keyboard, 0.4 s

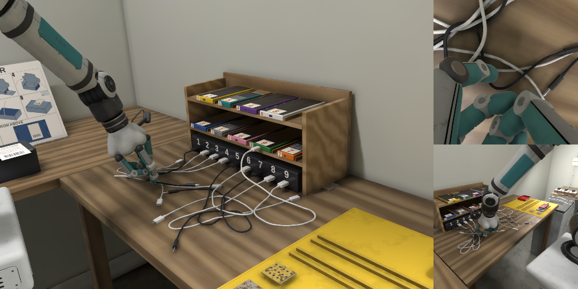R -206 431 980, 34 94 9, 11 5 -99, 28, tips 0 -27 146, -21 7 90, 14 19 147, 14 2 115, 10 -8 116. Base. Camera 459, -2 34 94, 100 7 0

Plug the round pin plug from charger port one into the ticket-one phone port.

> d36 r37 w4 i2 e1 j4 z2
